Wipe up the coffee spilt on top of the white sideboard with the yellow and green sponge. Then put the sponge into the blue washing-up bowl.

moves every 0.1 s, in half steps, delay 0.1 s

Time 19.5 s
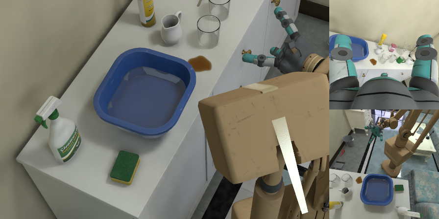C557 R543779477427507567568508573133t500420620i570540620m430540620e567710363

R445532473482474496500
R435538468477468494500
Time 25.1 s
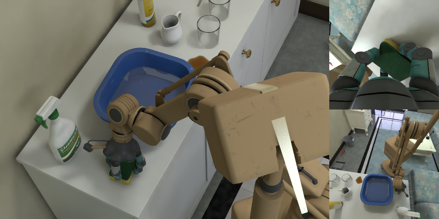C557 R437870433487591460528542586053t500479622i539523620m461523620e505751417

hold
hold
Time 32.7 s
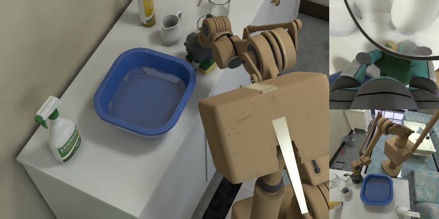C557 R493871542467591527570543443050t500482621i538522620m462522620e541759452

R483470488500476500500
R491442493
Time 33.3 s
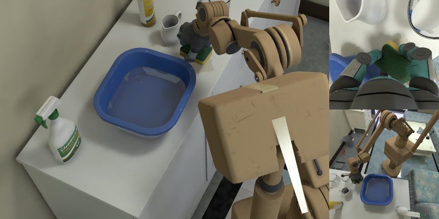C557 R489853540463590522578543454050t500482621i539522620m462522620e542750447

R464416457
R455432446
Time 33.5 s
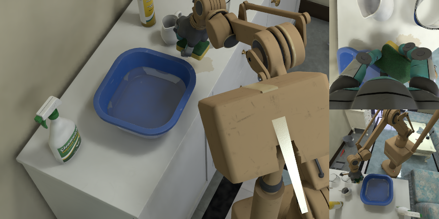C557 R487843536463590522578543454050t500482621i539522620m462522620e542744442

R452456442500500502500
R455474446
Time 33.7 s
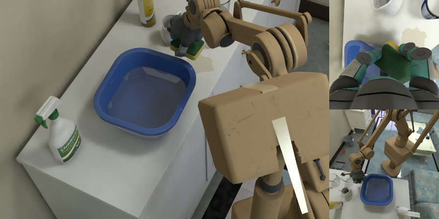C557 R482837530463590522578543454050t500482621i539522620m462522620e542738436

R464488455
R468496463
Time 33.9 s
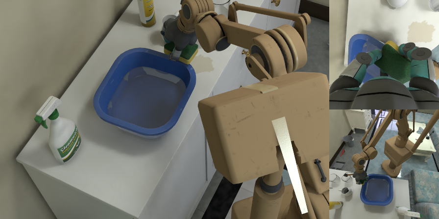C557 R477835525463590522577543454050t500482621i539522620m462522620e540735432

R468500463
R464504457
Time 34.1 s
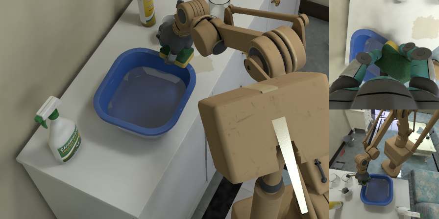C557 R474835521463590522577543454050t500482621i539522620m462522620e539734430

R462508453500498502500
R464510457
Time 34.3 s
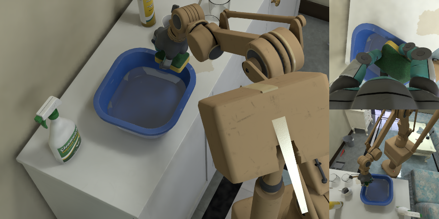C557 R470835517463590522577544454050t500482621i539522620m462522620e538733428

R479508474
R493502491
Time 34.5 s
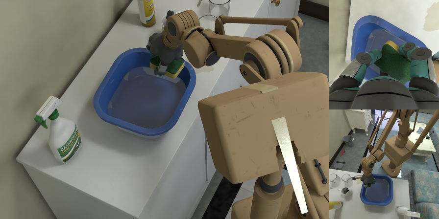C557 R467836512462590522577544455050t500482621i539522620m462522620e536732427

R500500500500500500500
hold
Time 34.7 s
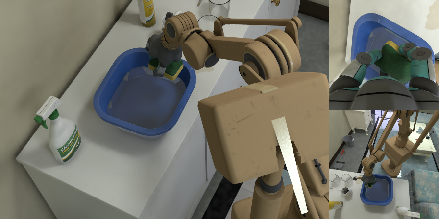C557 R466836512462590522577544454050t500482621i539522620m462522620e536732426

hold
R489512485
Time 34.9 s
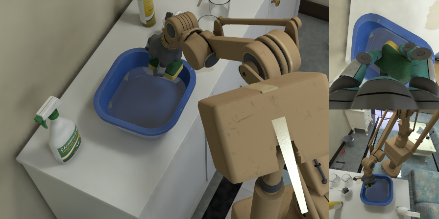C557 R466837512462590522577544454050t500482621i539522620m462522620e536732426

R477530472
R464548459502500502500
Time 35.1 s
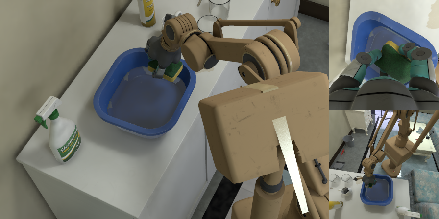C557 R465838510462590522577544455050t500482621i539522620m462522620e535733426

R460558454
R459560452
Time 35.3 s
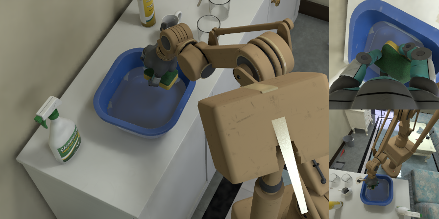C557 R461844506461589523577545455050t500482621i539522620m462522620e533734427

R464560455500500502500
R470552463
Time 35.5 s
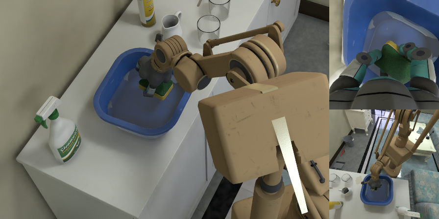C557 R457850501461589524577546455050t500482621i539522620m462522620e529737427

R475544470
R482532480
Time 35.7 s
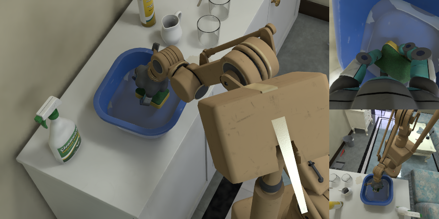C557 R454856497460589524576546455050t500482621i539522620m462522620e525740427

R489524485
R495512492
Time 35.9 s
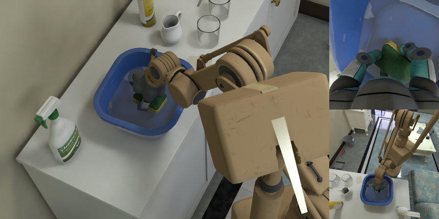C557 R452859495460589524576546455050t500482621i539522620m462522620e523742428

hold
hold
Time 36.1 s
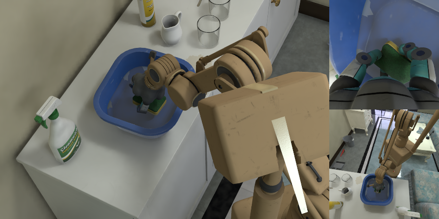C557 R452860495460589524576546455050t500482621i539522620m462522620e522743428

hold
hold
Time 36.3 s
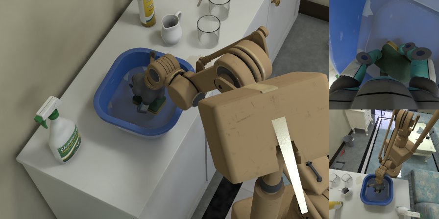C557 R452860495460589524576546455050t500482621i539522620m462522620e522743428

Rt500496499i510506500m490506500
Rt500488500i515509501m485509501
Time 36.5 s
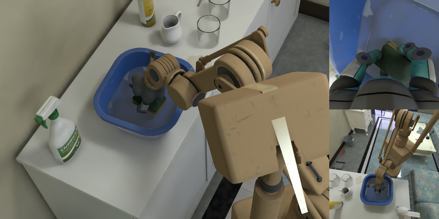C557 R452860495460589523576546455051t500482621i539522620m461522620e522743428

Rt500485502i510506501m489506501
Rt500465506i507504501m493504501
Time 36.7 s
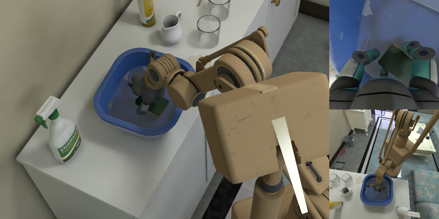C557 R452860495460589523576546455069t500476621i548528621m452527621e522743428

Rt500465504i505503501m495503501
Rt500465499i505503501m495503501
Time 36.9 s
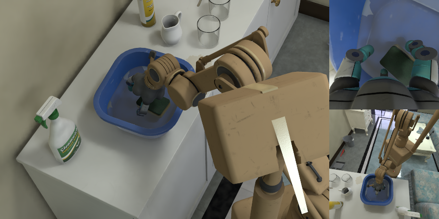C557 R452860495460589523576546455087t500457626i551529621m449529621e522743428

Rt500469494i505503501m495503501
Ri505503500m495503500
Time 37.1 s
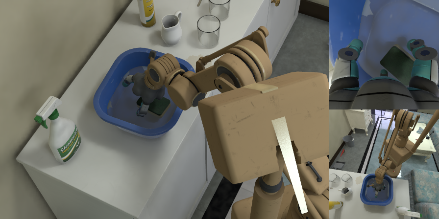C557 R452860495460589523576546455106t500436625i554531622m446531622e522743428

Ri505503500m495503500
Ri505503500m495503500
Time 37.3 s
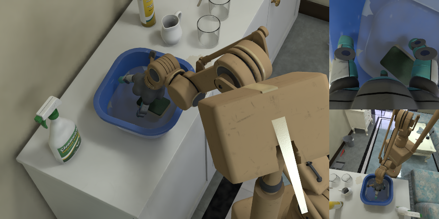C557 R452860495460589523576546455120t500422621i557533622m443533622e522743428

Ri505503500m496503500
Ri505503499m495503499
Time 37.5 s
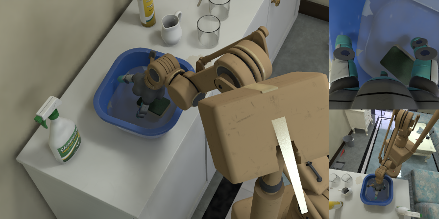C557 R452860495460589523576546455126t500420620i561535622m439535622e522743428

Ri505503499m495503499
R500494500i505503498m495503499
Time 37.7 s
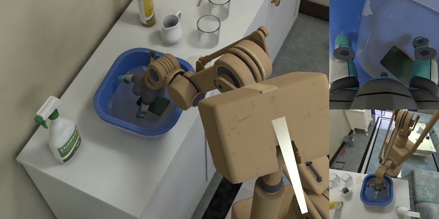C557 R452860495460589523576546455130t500420620i564537622m437536622e522743428

R500486500i505503498m495503498
R502468498
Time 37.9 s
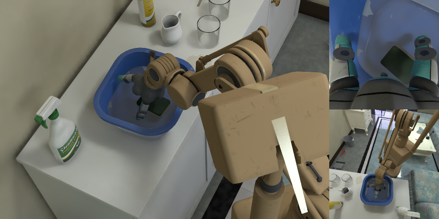C557 R452859495460589523576546455133t500420620i567538621m433539621e522742428

R502450498m498501499
R502430498
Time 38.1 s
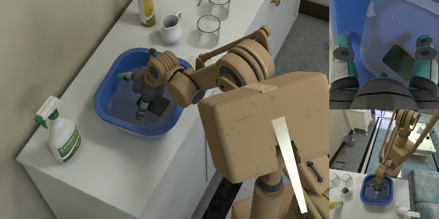C557 R452856495460589523576546455133t500420620i569540620m432540620e523741427

R502414498
R504402498
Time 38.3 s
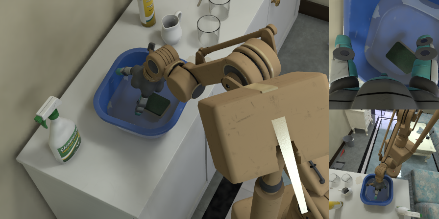C557 R452848495461589523577546455133t500420620i569540620m431540620e526737424

R506398495
R508402495
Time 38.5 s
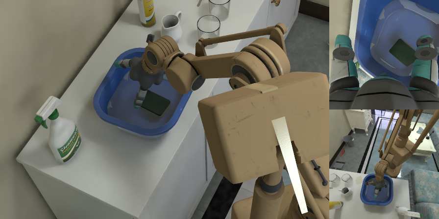C557 R452838494461589523577546455133t500420620i569540620m430540620e530731420

R508408495
R508418495
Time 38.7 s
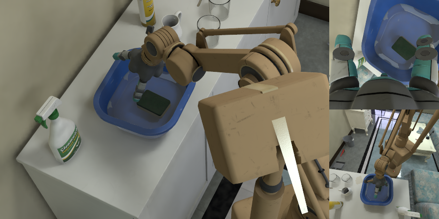C557 R453828494461589523577546455133t500420620i569540620m430540620e534727416

R508428495
R506440497
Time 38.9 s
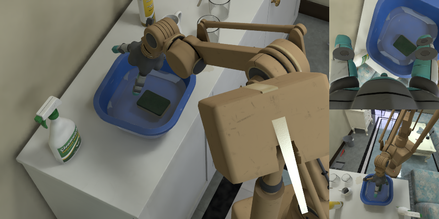C557 R454819493461589523577546455133t500420620i569540620m430540620e537723412

R506452497
R504472498
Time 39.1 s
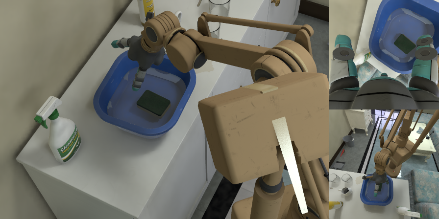C557 R454813493461589523577546455133t500420620i569540620m430540620e540721409

R502488498
hold
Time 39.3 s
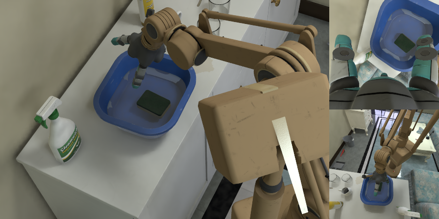C557 R455811493460589523576546455133t500420620i569540620m430540620e541720408

hold
hold
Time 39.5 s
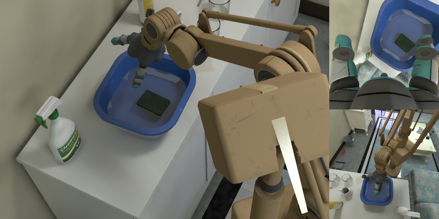C557 R455811493460589523576546455133t500420620i569540620m430540620e541720408

hold
hold
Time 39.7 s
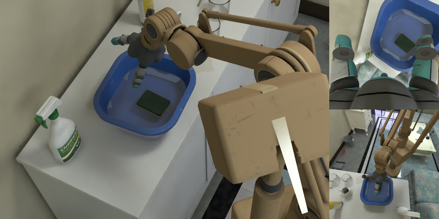C557 R455811493460589523576546455133t500420620i569540620m430540620e541720408

hold
hold
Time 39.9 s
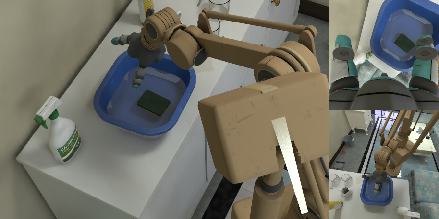C557 R455811493460589523576546455133t500420620i569540620m430540620e541720408

hold
hold
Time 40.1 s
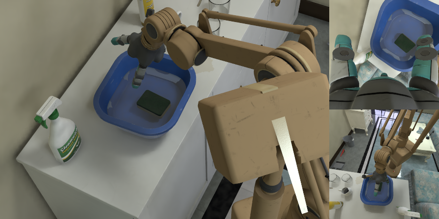C557 R455811493460589523576546455133t500420620i569540620m430540620e541720408

hold
hold
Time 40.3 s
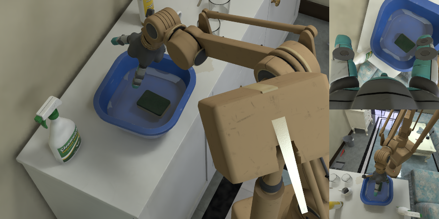C557 R455811493460589523576546455133t500420620i569540620m430540620e541720408

hold
hold
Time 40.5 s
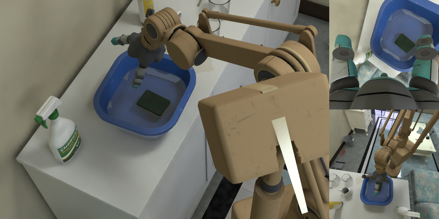C557 R455811493460589523576546455133t500420620i569540620m430540620e541720408

hold
hold
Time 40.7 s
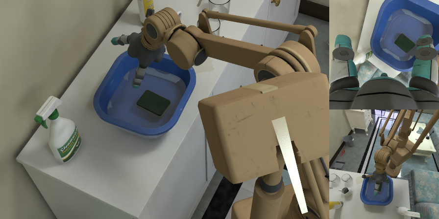C557 R455811493460589523576546455133t500420620i569540620m430540620e541720408

done
